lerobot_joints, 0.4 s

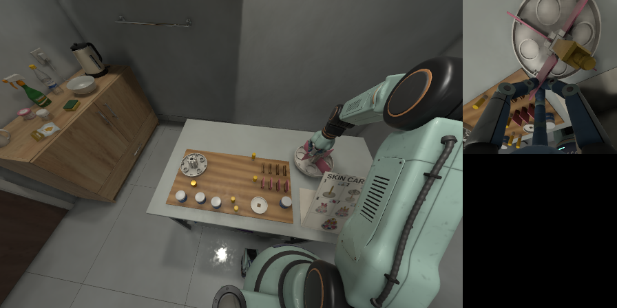R joints 13 39 98 5 37 137, 525 -116 925, 6 2 -100, -89 -45 -6, 2, tips 0 -10 147, 6 5 146, -7 5 146. Torso joints 319. Base. Camera 38 220 1559, 55 8 -83, 14 -99 0
{"j1.pos": 13.2, "j2.pos": 38.5, "j3.pos": 97.7, "j4.pos": 4.6, "j5.pos": 36.9, "j6.pos": 136.8, "grip.pos": 1, "thumb_x.pos": 0.0, "thumb_y.pos": -10.3, "thumb_z.pos": 146.7, "index_x.pos": 6.4, "index_y.pos": 4.6, "index_z.pos": 146.0, "middle_x.pos": -6.9, "middle_y.pos": 4.6, "middle_z.pos": 145.7, "t1.pos": 319.1, "forward.pos": 0.0, "left.pos": 0.0, "turn_left.pos": 0.0}

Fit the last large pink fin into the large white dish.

{"j1.pos": 13.1, "j2.pos": 43.1, "j3.pos": 97.3, "j4.pos": 5.1, "j5.pos": 32.5, "j6.pos": 136.3, "grip.pos": 0, "thumb_x.pos": 0.0, "thumb_y.pos": -2.8, "thumb_z.pos": 143.3, "index_x.pos": -0.4, "index_y.pos": -0.5, "index_z.pos": 141.9, "middle_x.pos": -1.3, "middle_y.pos": 0.3, "middle_z.pos": 142.5, "t1.pos": 319.1, "forward.pos": -0.1, "left.pos": 0.0, "turn_left.pos": 0.0}
